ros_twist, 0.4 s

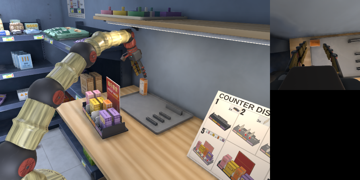R 867 291 164, 41 -6 -91, -15 -99 0, 65. Base. Camera -3 -571 565, 63 67 -39, 73 -68 2

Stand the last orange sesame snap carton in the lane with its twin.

twist: {linear: {x: 0.027, y: -0.002, z: -0.063}, angular: {x: 0.00, y: -0.03, z: 0.00}}
gripper: {position: 0.065}
cmd_vel: {linear: {x: 0.000, y: 0.000}, angular: {z: 0.000}}
